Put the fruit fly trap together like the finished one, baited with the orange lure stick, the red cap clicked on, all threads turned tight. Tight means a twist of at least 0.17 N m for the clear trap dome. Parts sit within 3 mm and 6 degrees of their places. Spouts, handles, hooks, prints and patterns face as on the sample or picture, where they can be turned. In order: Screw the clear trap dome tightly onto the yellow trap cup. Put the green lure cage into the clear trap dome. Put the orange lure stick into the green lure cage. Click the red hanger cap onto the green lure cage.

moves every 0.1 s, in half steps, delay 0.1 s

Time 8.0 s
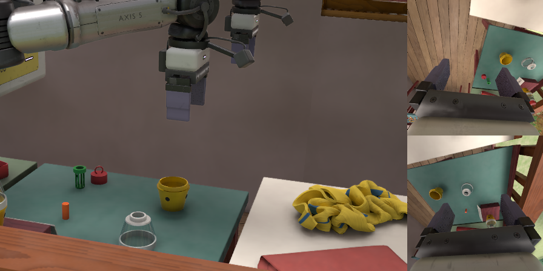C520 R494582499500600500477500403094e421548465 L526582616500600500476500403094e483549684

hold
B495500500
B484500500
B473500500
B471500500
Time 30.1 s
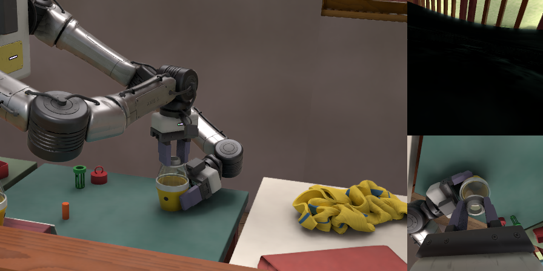C520 R487633568500600500412500452034e437593504 L486655568428533440564500423068e466611650

R500502502500566500500e499510504
R500502500500540500500
hold
hold
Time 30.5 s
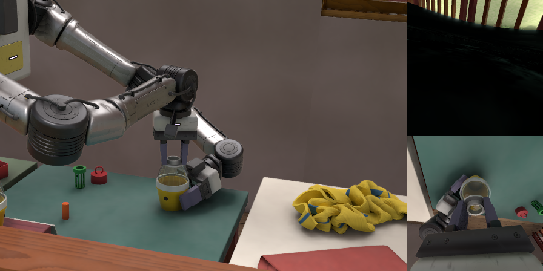C520 R487633569500600500401500486033e437595505 L486655569427533440564500423068e466611650

hold
L502500500500496500522
R500504500500500500513
hold
L500498500
hold
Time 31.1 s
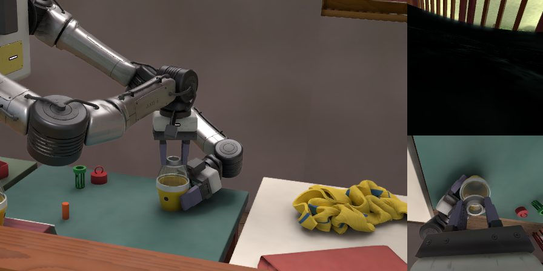C520 R487633568500600500401500486041e437596505 L487655568428533439565500424069e466612651

hold
hold
hold
hold
R494480499500496500500 L514490512
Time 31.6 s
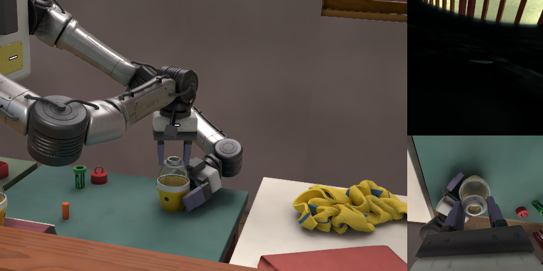C520 R487634568500600500401500487046e437596505 L487655568428533438565500424090e466612651

R481462495500490500483 L530476528
R457456484500482500500 L543458545505504493500
R432464475500474500500e476482447 L546448556511508488460
R413480468500468500500e468470430 L535440562516510482460
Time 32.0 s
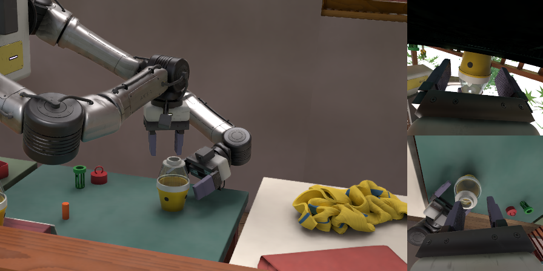C520 R481626566500600500403500477041e436594501 L493649576428537441564500423090e468608654

R404498465500468500500e462478431 L517438562519512475460
R400512465500468502500e455496436 L488436558520514473500
R401520467500466502500 L461438552520514473460
R402528465500466502500 L439448539518514471468
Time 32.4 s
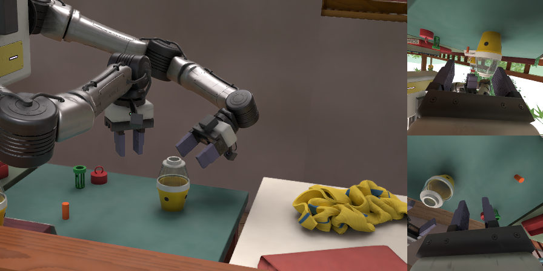C520 R460626559501600500411501454029e428590487 L495635588432557453557500418072e473596668

R404536465498468502500 L423458527518514471500e501446564
R409544466498468502500 L413468516518514471500e500452546
R415548471500468502500 L411478510516514472500e500458532
R430552475500472502500 L408486505516514472500
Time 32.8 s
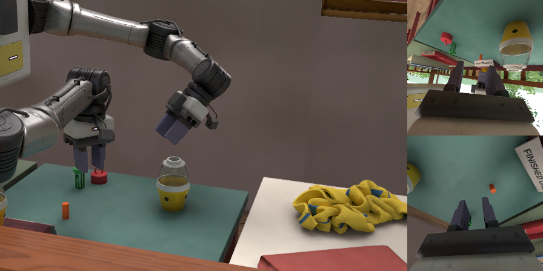C520 R440634552500600500425500434029e416593476 L478627594444577469548500412044e473584683

R447550481500476500500 L405492499516514470500
R468540488500484500500 L407498497514514470500
R485530494500492500500 L408504494512514470500
R494520497500496500500 L410510494512514470500
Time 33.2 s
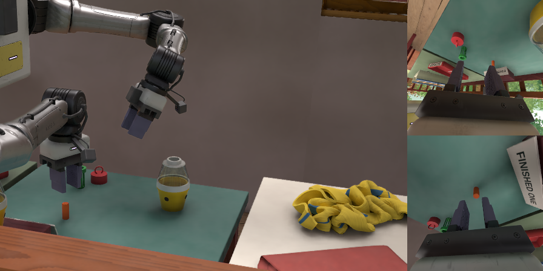C520 R430644549500600500436500423029e406598471 L458626594461590483539500408044e474577684

R498512498 L410516492512514468500
R500508500 L412528490512514468500
R500506500 L418536489512514468500e514498409
L434544491508512473500e508506414
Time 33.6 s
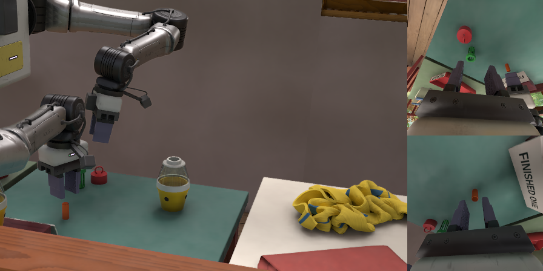C520 R430647548500600500437500422029e405599470 L438631593483598495529500404044e477574672

L453548492507510475500
L471544496504506483500
L486532498503504490500
L496522501
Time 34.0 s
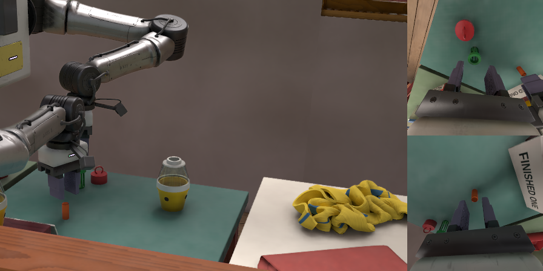C520 R430647548500600500437500422029e405599470 L429640591499600499523499403044e478577657

L500514500
L500508500
L500504500
L500502500
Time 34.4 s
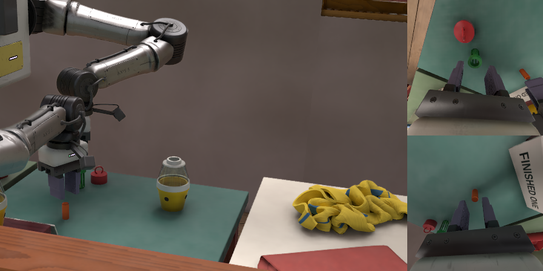C520 R430647548500600500437500422029e405599470 L429643591500600500522500402044e477580655

hold
hold
R500514500 L502516502
R500528500 L502532502
R498532500 L500534502
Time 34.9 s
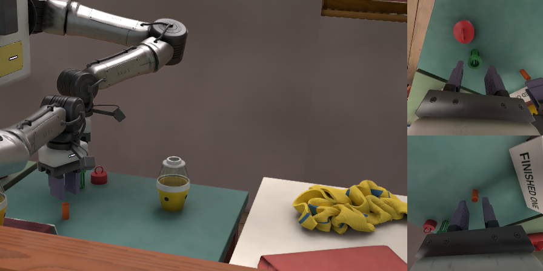C520 R430648548500600500437500422029e405600470 L429644591500600500522500402044e477581655

R500528500 L500528500
R502516500 L500518500
hold
R500500500
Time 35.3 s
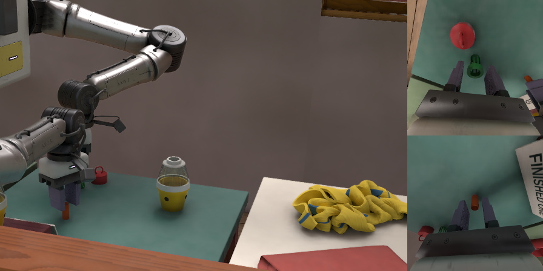C520 R430654548500600500437500422029e403603471 L429650591500600500522500402044e476585656

R498500500500500500483 L500498500500500500483
hold
L500500500
hold
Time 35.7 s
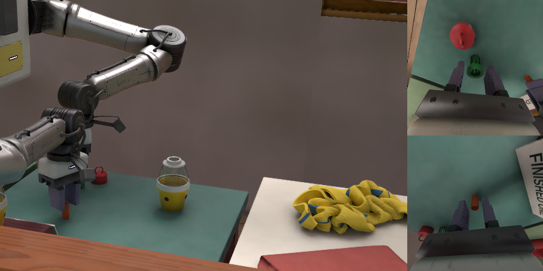C520 R430654548500600500437500422027e403603471 L429650591500600500522500402038e476585656

hold
hold
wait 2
R502478500500496500500 L502478500500504500500
R502452500500488500500e516468496 L504454497500510500500
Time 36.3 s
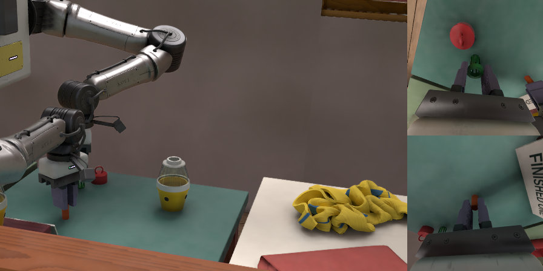C520 R430654548500600500437500422014e403603471 L429650591500600500522500402030e476585656

R508424497500478500500 L515432494500518500500
R511406492500470500500 L529418488500526500500e510426503
R518398485500466500500 L542414484500530500500e507420505
R526400480500464500500 L556418478500532500500
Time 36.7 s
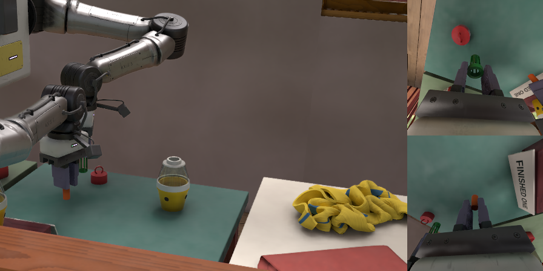C520 R431639548500600500449500414014e407594469 L432637590500600500509500400030e478574656

R537406473500464502500 L567430473500532500500
R549418463498466502500 L575440470500532500500
R558438454498466500500 L582448466500532500500
R562460451500470500500 L588458466500532498500
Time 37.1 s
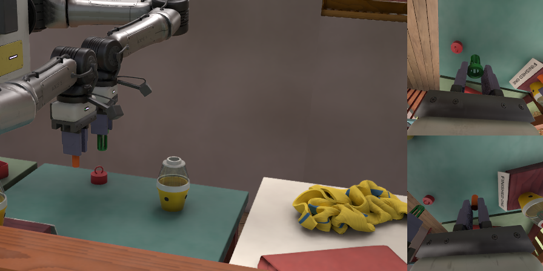C520 R438618542500600500474500403014e408580466 L446621585500600500485500401030e479561658

R551480459500480500500 L592468465500530498500
R536494471500490500500 L592476465500532500500
R518500487 L594484465500532500500
R506502497 L592494463500532498500e500500468
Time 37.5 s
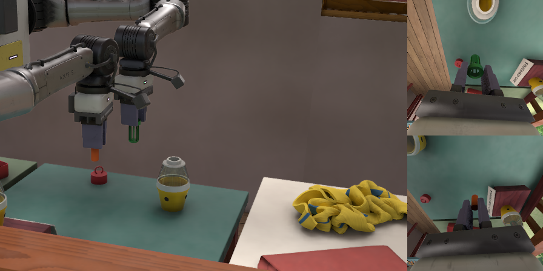C520 R449613533499600500490500401014e406576464 L466613577499600500463500407030e479557657

R500502500 L580506467500528498500e499504466
L565514475500522498500e498508474
Re500500500 L544520484500514498500
L527520490500508498500
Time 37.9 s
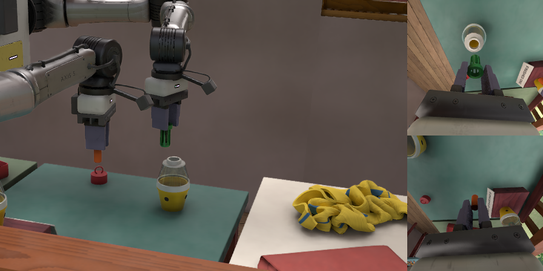C520 R450613532500600500490500401014e406576464 L483614570499600500445500417030e478558651

L513516494500504500500
L506514497
L502506498
L500504500500500498500
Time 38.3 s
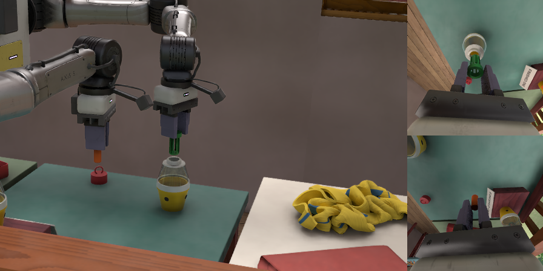C520 R450613532500600500490500401014e406576464 L487617568499600500442500419030e478560649

hold
hold
L500500500
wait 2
L500506502
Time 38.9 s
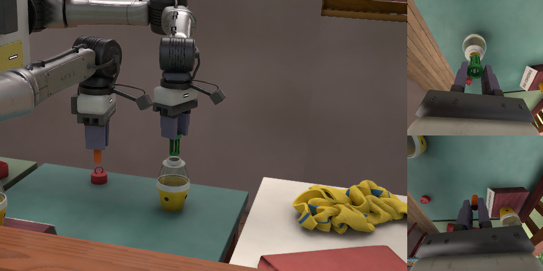C520 R450613532500600500490500401014e406576464 L487617568500600500442500419030e478560649

L501514504
L501516504
L500514502
L500518500
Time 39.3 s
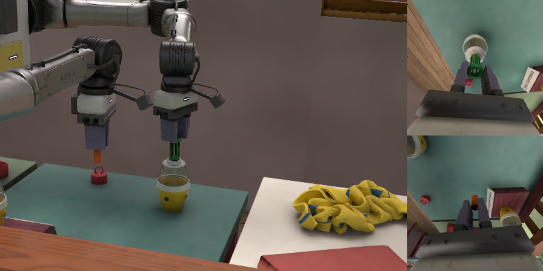C520 R450613532500600500490500401014e406576464 L487620569500600500441500419030e478562649

L500526500
L498534500
L498548502
L498540500
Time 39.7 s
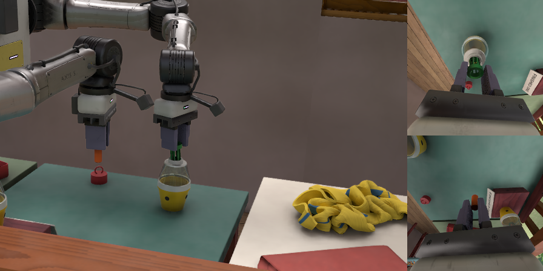C520 R450613532500600500490500401014e406576464 L487626569500600500442500419030e478564649

L500528498500502500512
L502516500
hold
hold
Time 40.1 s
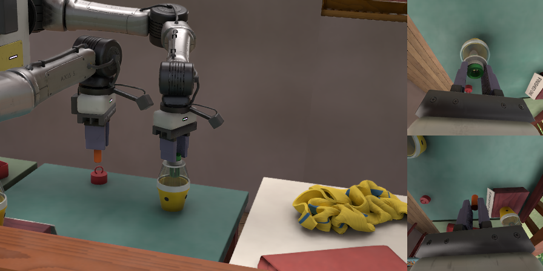C520 R450613532500600500490500401014e406576464 L487631569500600500441500419030e478568649

L500500500
hold
hold
hold
L485484510
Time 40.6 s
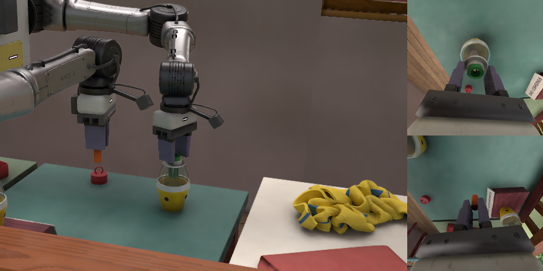C520 R450613532500600500490500401014e406576464 L487631569500600500441500419042e478568649

R503500504500498500500 L469472521500500500513
R517496518500496500500 L447476538
R533494534500494500500 L426490551500502500500
R554492553500490500500 L415502560500504500500e501490552
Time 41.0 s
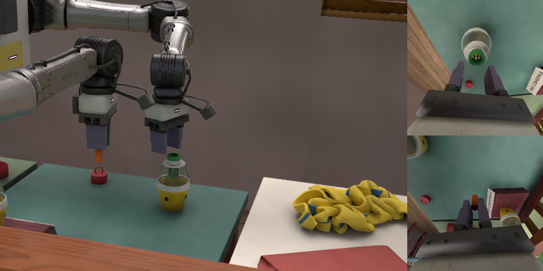C520 R451613534500600500491500400014e408576465 L481627573500600500441500419042e479566654

R568492567500484500500 L412514563
R575492574500482498500e578492570 L411524561500502502500
R577494576500482498500 L411530559500504502500
R577500576500480500500 L413538558
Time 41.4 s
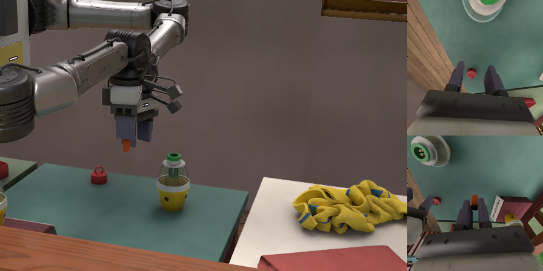C520 R465611547500600500502500400014e424575478 L462629586501600500439500421043e479566664

R575508576500480500500 L419546556
R568514569500482498500 L432552548500502500500
R559522559500486498500 L444554536500504500500
R540526539500490498500 L463548521
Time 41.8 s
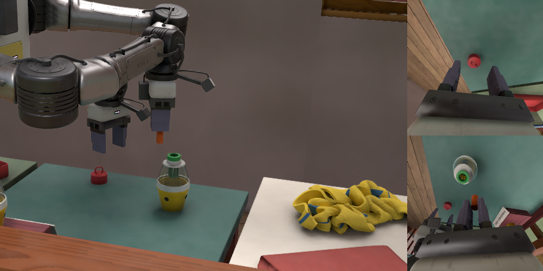C520 R481612563499600499516500401014e437575495 L445639598501600500437500422055e477573670

R523526521502494500500 L482538513
R511520507 L493524505
R504516501 L498514500
R502510500500500498500 L500508500
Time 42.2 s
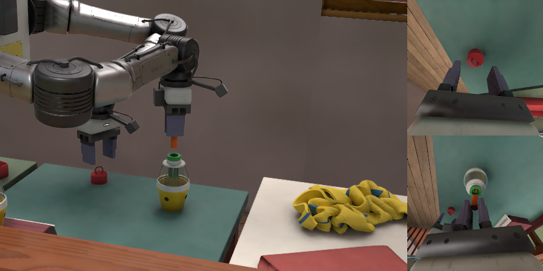C520 R487617569499600500521500402014e441578502 L440647602500600500437500423055e476580672

L500506500
R500502500
hold
R500500500
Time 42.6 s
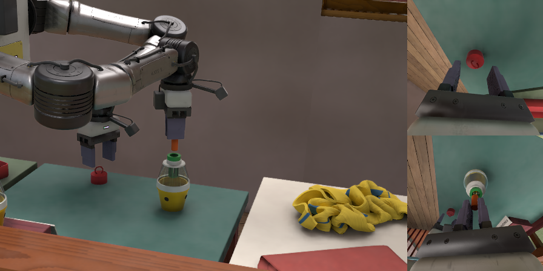C520 R487619569500600500521500402014e441578502 L440648602500600500437500423055e476581671

hold
hold
R500506498 L500516500
R499514496 L498532502e497514496
R499516496 L498540502
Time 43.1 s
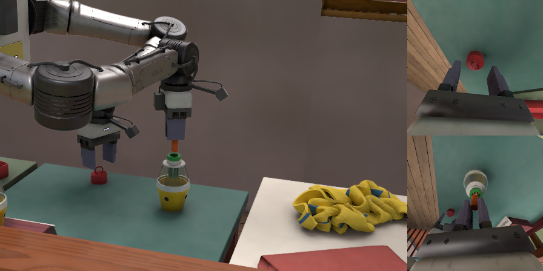C520 R487619569500600500521500402014e441579502 L440651602500600500437500423055e476581671

R500514498 L500538500
R500522500 L500536500
R500530500 L500530500
R500532500 L498518500
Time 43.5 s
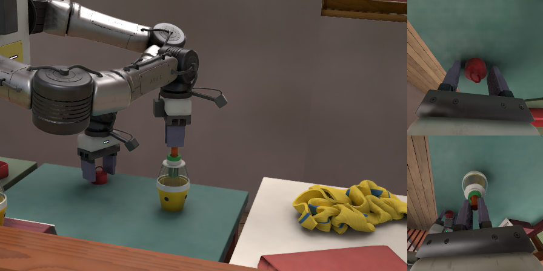C520 R487624569500600500521500402014e440581502 L440659602500600500437500423055e475586671

R500528500
R500518500
hold
hold
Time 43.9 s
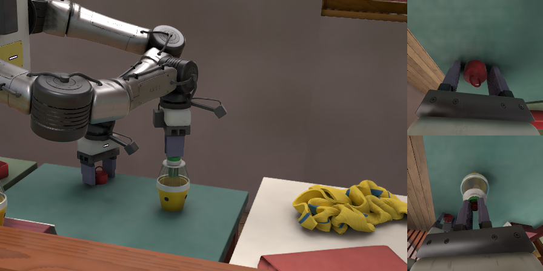C520 R487629569500600500521500402014e440584502 L439660602500600500437500423055e475588671

R500500500500500500513 L500500500500500500484
hold
hold
hold
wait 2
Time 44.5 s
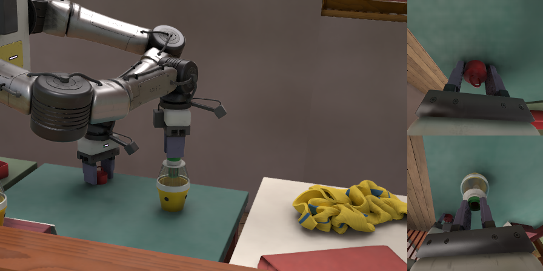C520 R487629569500600500521500402026e440584502 L439660602500600500437500423041e475588671

hold
hold
R499478496e501482494 L502478500500496500500
R498458488500500500533e500470488 L504454497500492500500
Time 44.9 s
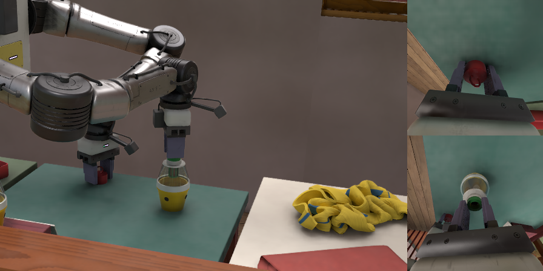C520 R487629569500600500521500402027e440584502 L439660602500600500437500423040e475588671

R495446464 L513430492500484500500
R486446439 L520418485500476500500
R481458418 L529412478500472502500e510442497
R477474406 L538414470500472502500
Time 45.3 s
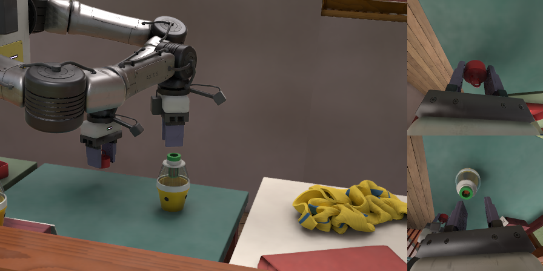C520 R486618561500600500521500402041e437578496 L442646600500600500446500416040e476580672

R476490402 L552422465500472500500
R476500402 L561430459500472500500
R477506408 L568440452500472500500
R481508418e451494450 L574450449500470500500
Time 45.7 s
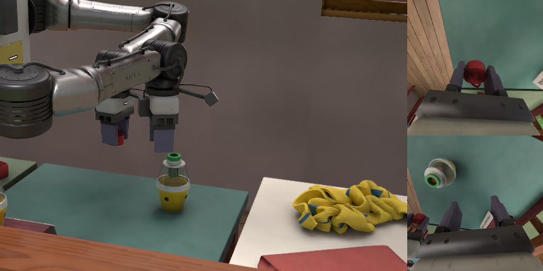C520 R481615541500600500521500402060e426576480 L452629593500600500465500406040e478569669

R485508437 L575462447500470500500
R490506459 L579470445502472500500
R495504480 L581480444500472498500
L581490444500472498500e499490452
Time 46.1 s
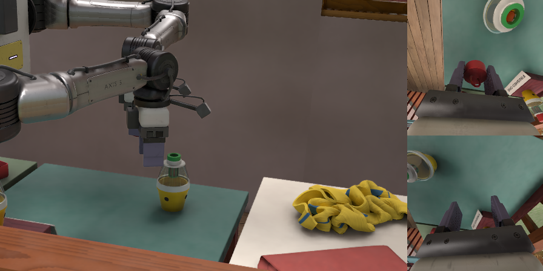C520 R477617527500600500521500402060e417576472 L469620581499600500486500401040e479564662

L572504452500476500500
L557512462500480498500
L537518475500488498500
L522520485500494498500
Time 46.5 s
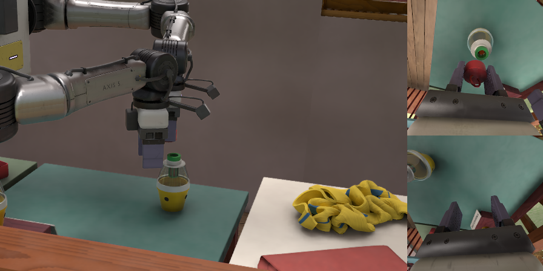C520 R477617526500600500521500402060e417576471 L484620571499600500505500400040e479564652

L511518492
L506512497500498500500
L502508500
hold
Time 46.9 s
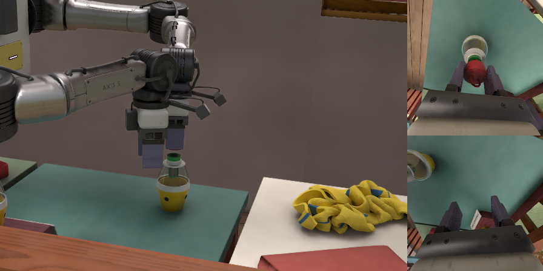C520 R477617526500600500521500402060e417576471 L487623569500600500508500400040e478566649

hold
hold
hold
L500510502
L498518502
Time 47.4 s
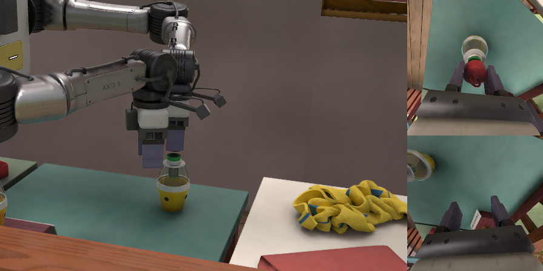C520 R477617526500600500521500402060e417576471 L487624569500600500508500400041e478567649

R500502500 L498520502
L500516502
L500514500
L500512500
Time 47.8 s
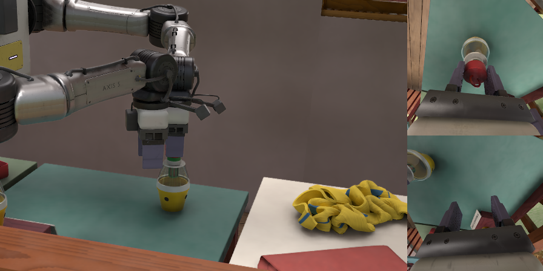C520 R477617526500600500521500402060e417576471 L487628569500600500508500400041e478569649

L500508500
hold
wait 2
L500508500500498500495
L500516500
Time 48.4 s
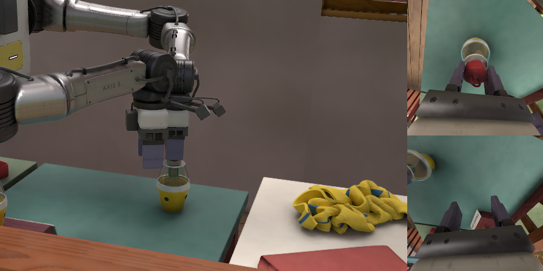C520 R477617526500600500521500402060e417576471 L487629569500600500508500400041e478570649

L500518500
L500514500
L500512500
L500516500
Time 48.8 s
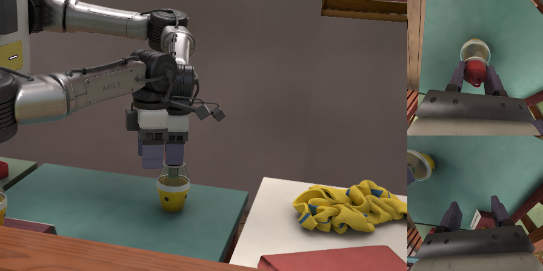C520 R477617526500600500521500402060e417576471 L487632569500600500509500400040e478572649

L500522500
L498528500
L498532502
L498538502
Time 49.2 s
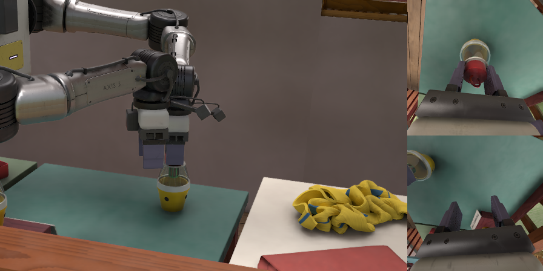C520 R477617526500600500521500402060e417576471 L487632569500600501509501400040e478572648

hold
L496536503
L496526503
L496514503e500500500
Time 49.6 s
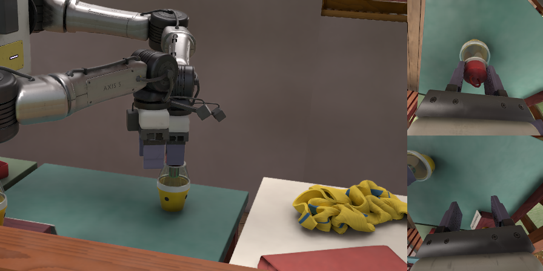C520 R478617526500600500521500402060e417576471 L488632569500600500509500400040e478572649

L496506503
L498498502
L498492500
L498488500
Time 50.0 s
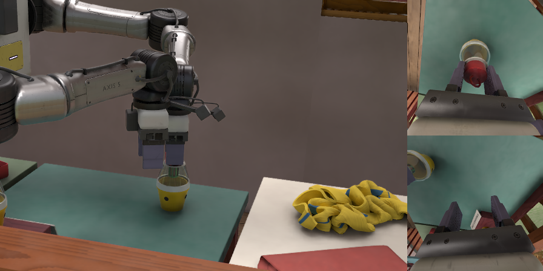C520 R477617526500600500521500402060e417576471 L487632569500600500509500400040e478571649

L500490500
hold
R500500500
hold
hold
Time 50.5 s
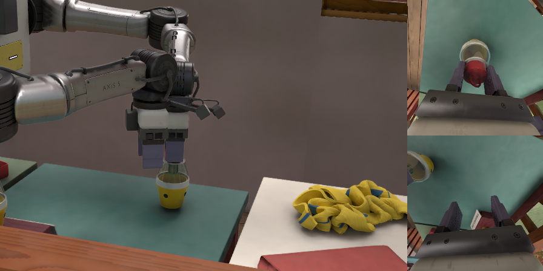C520 R477617526500600500521500402060e417576471 L487631569500600500509500400040e478570649

L500504500
L500508500
L500508500
L500508500500502500515
hold
